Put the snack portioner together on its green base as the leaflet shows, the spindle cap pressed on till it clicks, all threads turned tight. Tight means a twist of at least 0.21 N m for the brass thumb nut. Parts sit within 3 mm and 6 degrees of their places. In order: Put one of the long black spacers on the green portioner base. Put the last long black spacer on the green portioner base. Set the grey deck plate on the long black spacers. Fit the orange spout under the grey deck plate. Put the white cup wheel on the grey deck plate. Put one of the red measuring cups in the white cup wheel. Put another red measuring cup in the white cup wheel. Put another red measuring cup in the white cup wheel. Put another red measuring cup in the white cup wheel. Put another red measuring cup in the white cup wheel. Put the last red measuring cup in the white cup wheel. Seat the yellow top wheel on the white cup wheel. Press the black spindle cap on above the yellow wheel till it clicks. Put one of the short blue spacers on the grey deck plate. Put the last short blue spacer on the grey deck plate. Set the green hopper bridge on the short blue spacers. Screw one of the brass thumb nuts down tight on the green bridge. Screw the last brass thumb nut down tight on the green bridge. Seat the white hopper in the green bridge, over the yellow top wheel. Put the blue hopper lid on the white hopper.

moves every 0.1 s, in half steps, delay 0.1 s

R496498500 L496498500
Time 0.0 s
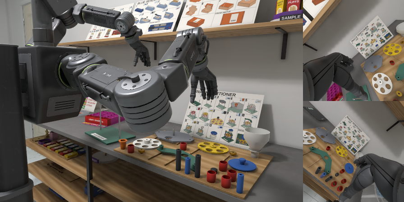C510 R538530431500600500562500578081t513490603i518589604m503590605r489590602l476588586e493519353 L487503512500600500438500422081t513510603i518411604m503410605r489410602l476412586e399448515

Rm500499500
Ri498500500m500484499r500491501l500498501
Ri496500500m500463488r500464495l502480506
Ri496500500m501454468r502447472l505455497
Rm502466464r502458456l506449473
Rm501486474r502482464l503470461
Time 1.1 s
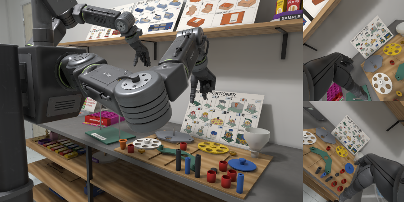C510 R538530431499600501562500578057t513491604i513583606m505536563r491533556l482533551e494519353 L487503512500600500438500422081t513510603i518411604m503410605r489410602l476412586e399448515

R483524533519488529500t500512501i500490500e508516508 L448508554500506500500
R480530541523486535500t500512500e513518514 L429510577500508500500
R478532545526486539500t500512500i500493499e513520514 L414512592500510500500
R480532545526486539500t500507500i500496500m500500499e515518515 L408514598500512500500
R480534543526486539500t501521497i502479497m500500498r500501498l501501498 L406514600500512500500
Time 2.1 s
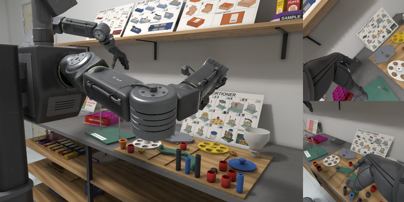C510 R529545448445580526544501590023t513515604i513564606m505536562r492534555l482533550e499526358 L453509549500600500427500432081t513510603i518411604m503410605r489410602l476412586e360459539

R485588527506496508500e504520510 L406514602500512500500e405574536
R485604525e502518508 L406514600500510500500e411580532
R487614519e504512508 L406516602500510500500e419576523
R490616512e506508510 L406516602500510502500e426568511
R494606506e508506510 L408514600502512502500e436560505
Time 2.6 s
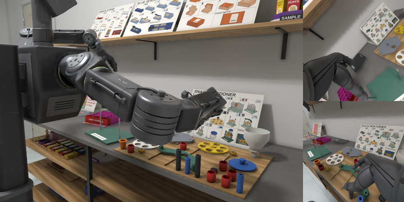C510 R527567453441576527542500591028t513511605i513567606m505536562r492534556l482533550e500529360 L434512571501600499422500438081t513510603i518411604m503410605r489410602l476412586e340474544

R496588502e508506510 L408514600502512502500e444556500
R498560500e506506508 L408514600502510500500e452552500
R498530498e504502504 L406516600500510500500e462546500
R498510498 L406516600500510500500e472538499
L406516600500512500500e482530501
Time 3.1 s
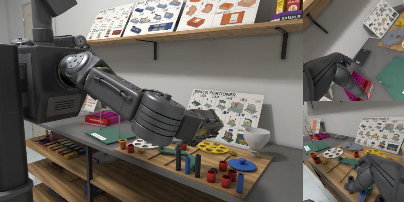C510 R526580454442577527542500591028t513511605i513567606m505536562r492534556l482533550e501530362 L414515592501600499417500445081t513510603i518411604m503410605r489410602l476412586e330485544

L408514600502512500500
L408514600502510502500
L410516598502508502500
L414518594502506502500
L427522579
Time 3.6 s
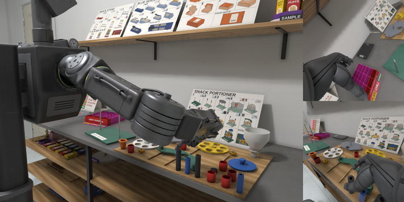C510 R526580454442577527542500591028t513511605i513567606m505536562r492534556l482533550e501530362 L394519613500600499413500451081t513510603i518411604m503410605r489410602l476412586e330490545

L446528558
L467524533
L485516515
hold
hold
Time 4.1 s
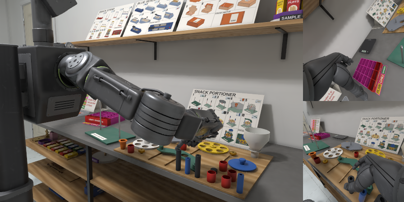C510 R526580454442577527542500591028t513511605i513567606m505536562r492534556l482533550e501530362 L387524622500600500412500452081t513510603i518411604m503410605r489410602l476412586e333492547

hold
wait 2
R498498498
R498496498 L498496496
hold
R498498498
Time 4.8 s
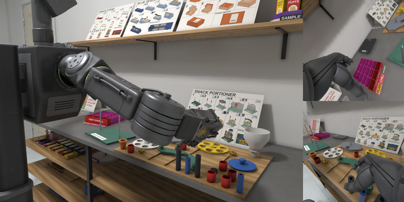C510 R526579454442577527542500591028t513511605i513567606m505536562r492534556l482533550e501530362 L387523621500600500412500452081t513510603i518411604m503410605r489410602l476412586e333492547

hold
hold
R500516498t500505500i500496500
R500532498500500502500t500506500i500495500
R500542498t500506500i500495500
R500540498t500505500i500494500
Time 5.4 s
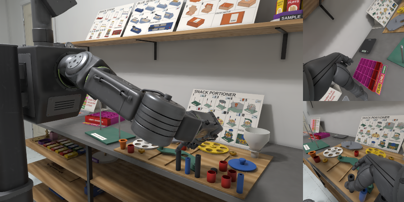C510 R526585454441576527542500591020t513517605i513562606m505536562r492534556l482533550e501531363 L387523621500600500412500452081t513510603i518411604m503410605r489410602l476412586e333492547

R498526498t500505500i500494500
R498512498t500505500i500494500
Rt500505500i500494500
Rt500505500i500494500
Rt500505500i500494500
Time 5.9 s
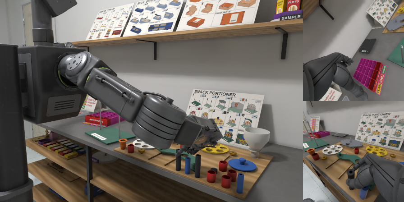C510 R526587454441576527542500591009t513523605i513554606m505536562r492534556l482533550e502532363 L387523621500600500412500452081t513510603i518411604m503410605r489410602l476412586e333492547

Rt500506500i501493500
Rt500504498i501495498
Rt500509497i501491496m500500498r500500498l500500498
Rt500511496i501489496m500500497
Rt501511497i501490497r500500497l501500498
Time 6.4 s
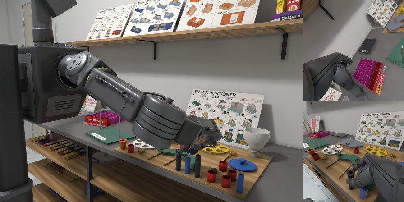C510 R526587454441576527542500591007t512525605i513551605m505537561r492534554l482533549e502532363 L387523621500600500412500452081t513510603i518411604m503410605r489410602l476412586e333492547

Rm500500497l501501498
Rr500500498
hold
Rm500500497r500500498l500500498
Re492514498
Re478544501
Rm500500498r500500498l500500498e462576506
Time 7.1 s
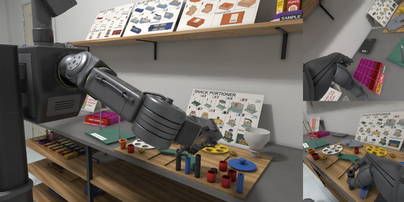C510 R526587454441576527542500591007t513525604i513551606m505537556r492534551l482534545e500535363 L387523621500600500412500452081t513510603i518411604m503410605r489410602l476412586e333492547

Re453594516 Le504492500
Re449600526
R500494498m500501498r500501498l500501499e453592534
R500476498e473556523
R498452500e492516506
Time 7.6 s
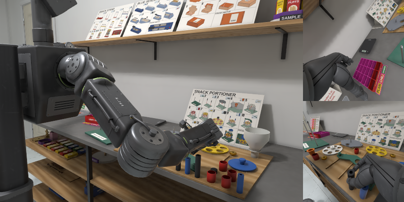C510 R526586454441576527542500591007t513525604i513551606m505538553r492535548l482535543e491554368 L387523621500600500412500452081t513510603i518411604m503410605r489410602l476412586e333491547

R498422500500502500500e514472487
R494400504e521456481
R481388519502504500500r500501500e527454487
R466386539502504500500
R448396560500506500500
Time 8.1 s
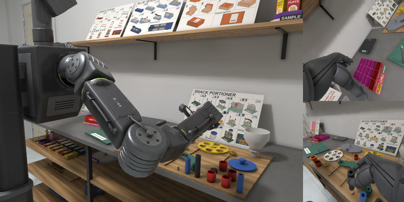C510 R525569456442577528544500590007t513525604i513552606m505538553r492535547l482535543e495547365 L387523621500600500412500452081t513510603i518411604m503410605r489410602l476412586e333491547

R437408577500506502500
R427424587500506502500
R424436593502506502500
R424446591502506500500
R425456587504506500500
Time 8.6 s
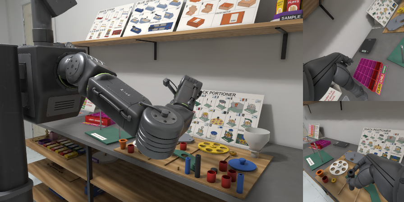C510 R511551473443577530547501588007t513525604i513552606m505538553r492536547l482535543e507535370 L387523621500600500412500452081t513510603i518411604m503410605r489410602l476412586e333491547

R429464581502506502500e560442554
R433470577502506502500e545508576
R435470579502506502500
R428470589504506500500
R420470599502506500500
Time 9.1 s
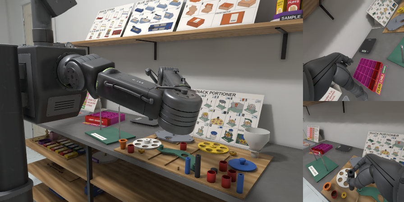C510 R496544491444576532551501586007t513525604i513552606m505538553r492536547l482535543e516536387 L387523621500600500412500452081t513510603i518411604m503410605r489410602l476412586e333491547

R414470606502506500500e517562669
R412472608502506498500
R410474606502508498500
R412476606
R412478604502508500500
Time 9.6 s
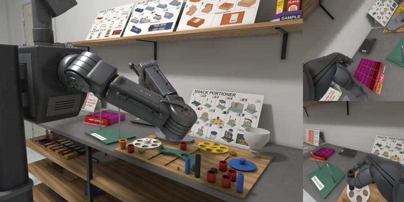C510 R478538513446577535555500584007t513525604i513552606m505538553r492536547l482535543e517546424 L387523622500600500413500452081t513510603i518411604m503410605r489410602l476412586e332491547

R412478604e474478647
R412480604500508500500e481446633
R414480604e485418623
R414480604500508500500e481408615
R414480604502508500500e468404611
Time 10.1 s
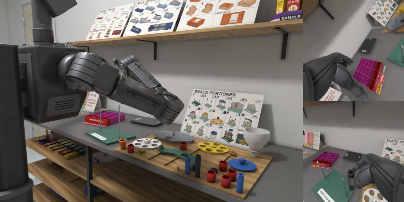C510 R457534538448577537559501581007t513525604i513552606m505538553r492536547l482535543e511535453 L387523622500600500413500452081t513510603i518411604m503410605r489410602l476412586e332491547

R414480604502508500500e458396606
R416480603502506500500e446392600
R416480603502506500500e436388593
R418480603502506500500e418400589
R418482603502506500500e405422582 Le504498502
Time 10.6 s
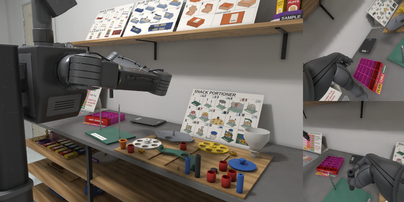C510 R440530559450577540562500578007t513525604i513552606m505538553r492536547l482535543e500513474 L387523622500600500413500452081t513510603i518411604m503410605r489410602l476412586e332491547

R420488601e397432572
R422502595e391446564
R431516585e396468552
R452532560e419496537
R475540533
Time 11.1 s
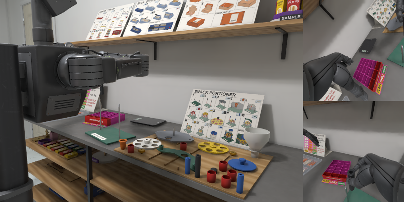C510 R423530580451577541564500577007t513525604i513552606m505538553r492536547l482535543e478503486 L387523622500600500412500452081t513510603i518411604m503410605r489410602l476412586e332491547

R492532510
hold
hold
hold
R500500498
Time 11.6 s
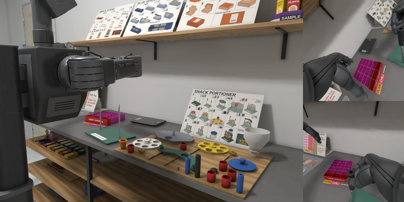C510 R421535583451576542564500577007t513525604i513552606m505538553r492536547l482535543e476505487 L387523622500600500412500452081t513510603i518411604m503410605r489410602l476412586e332491547

hold
R502502498
R504504496500500502500
R504508496
R502510496
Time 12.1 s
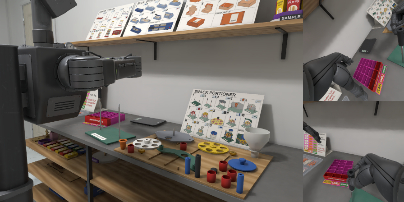C510 R421536583450576541564500577007t513525604i513552606m505538553r492536547l482535543e477506487 L387523622500600500412500452081t513510603i518411604m503410605r489410602l476412586e332491547

R500512496
R500512496
R500512496
R500512496
R502512496
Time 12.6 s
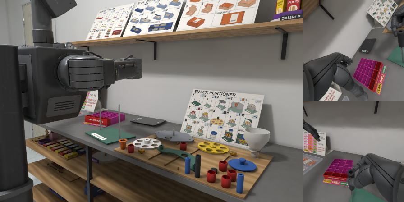C510 R421539583450576541564500577007t513525604i513552606m505538553r492536547l482535543e477507487 L387523622500600500412500452081t513510603i518411604m503410605r489410602l476412586e332491547

R500512496
R500512496
R500512496
hold
R502504496
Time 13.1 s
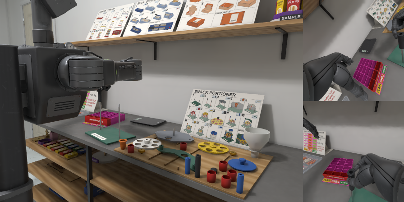C510 R421542583450576541564500577007t513525604i513552606m505538553r492536547l482535543e477509487 L387523622500600500412500452081t513510603i518411604m503410605r489410602l476412586e332491547

hold
hold
hold
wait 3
R502498494
hold
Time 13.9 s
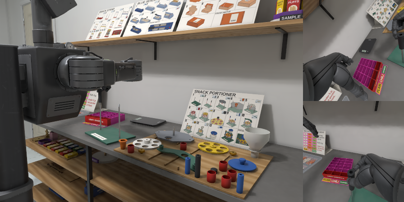C510 R421542583450576541564500577007t513525604i513552606m505538553r492536547l482535543e477509487 L387523622500600500412500452081t513510603i518411604m503410605r489410602l476412586e332491547

hold
R500498496
hold
hold
R500516496
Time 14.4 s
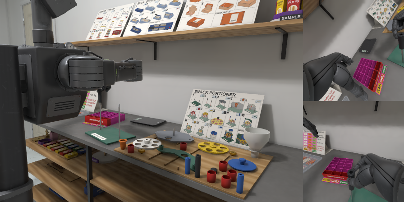C510 R421542582450576541564500577007t513525604i513552606m505538553r492536547l482535543e477509487 L387523622500600500412500452081t513510603i518411604m503410605r489410602l476412586e332491547

R500538496
R500560496
R500570498e490558498
R500576496e488562498
R500578496
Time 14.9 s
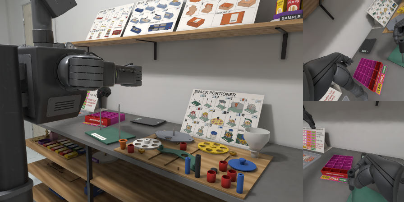C510 R421554583450576541564501577007t513525604i513552606m505538553r492536547l482535543e476518487 L387523622500600500412500452081t513510603i518411604m503410605r489410602l476412586e332491547

R500580496e484564495
R500580496e480566495
R500580496
R500578496
R500578496e472556493
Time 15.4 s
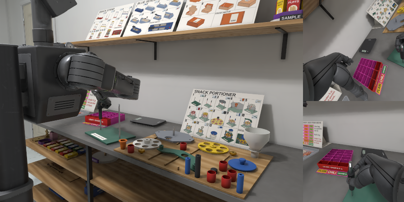C510 R421572583450576541564500577007t513525604i513551606m505538553r492536547l482535543e473531485 L387523622500600500412500452081t513510603i518411604m503410605r489410602l476412586e332491547

R500576496500500498500e470556489
R500568496
R500554496
R500534496
hold
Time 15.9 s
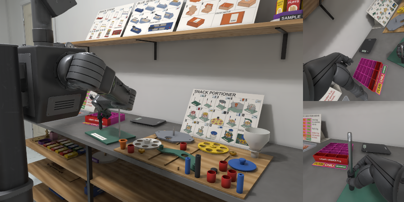C510 R421585583451577541564500577007t513525604i513551606m505538553r492536547l482535543e468540483 L387523622500600500412500452081t513510603i518411604m503410605r489410602l476412586e332491547

R500502496500502500500
hold
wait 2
Rt501505499i501495499
Rt499500500i500500501
R502496496t500499500i500501500
